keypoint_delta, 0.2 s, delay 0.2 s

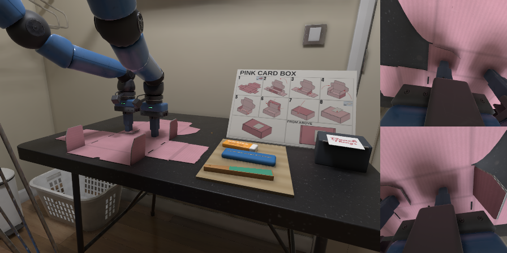R -135 244 802, 0 100 0, 93 0 -37, 0. L -253 237 853, -1 100 0, 93 0 -37, 0. Base. Camera 259, 0 26 97, 100 -1 0

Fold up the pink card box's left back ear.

R506477480499499499499499499 L492482504505501498497501501 B500500500
